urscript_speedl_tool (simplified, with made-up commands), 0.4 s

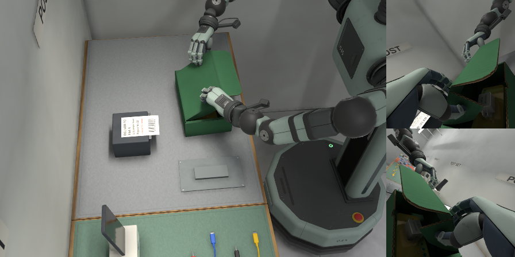R 37 1007 1060, -5 81 -59, -48 -53 -70, 31, tips 13 18 105, 18 61 105, 3 61 105, -11 61 102. L 67 1004 889, -23 81 54, 67 53 -52, 33, tips 12 -15 105, 18 -60 105, 3 -59 105, -10 -53 102. Base. Camera 1935, 1 79 61, 100 -1 0

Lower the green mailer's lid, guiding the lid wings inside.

right: speedl(in_tool([-0.033, -0.032, -0.039, -0.04, -0.06, -0.04]), a=5)
right: rq_move(111)
right: set_thumb([-0.001, -0.025, 0.000])
right: set_index([-0.002, 0.022, 0.000])
right: set_middle([0.000, 0.014, 0.000])
right: set_ring([0.000, 0.012, 0.000])
left: speedl(in_tool([0.000, 0.008, 0.006, 0.05, -0.04, 0.04]), a=5)
left: rq_move(163)
left: set_thumb([0.000, 0.000, 0.000])
left: set_index([0.000, 0.000, 0.000])
left: set_middle([0.000, 0.000, 0.000])
left: set_ring([0.000, 0.000, 0.000])
set_base([0.000, 0.000, 0.000])
